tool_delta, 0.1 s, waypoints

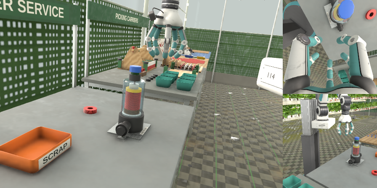R 90 69 830, 0 100 0, 5 0 100, 72, tips 0 -46 147, 41 -14 147, 25 35 147, -25 35 147, -41 -14 147. Base. Camera 353, 2 27 96, 100 -9 0

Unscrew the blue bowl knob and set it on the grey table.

R520488501500500544502t500501500i502499500m501502500r499502500l498499500 B500500500
